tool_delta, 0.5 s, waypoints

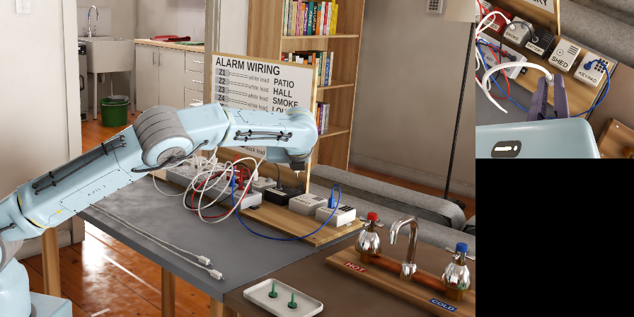R 173 393 1330, 15 64 75, 99 -9 -12, 11. Base. Camera 1344, 1 28 96, 100 -4 0

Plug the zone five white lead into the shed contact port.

R524518540502520509489 B500500500
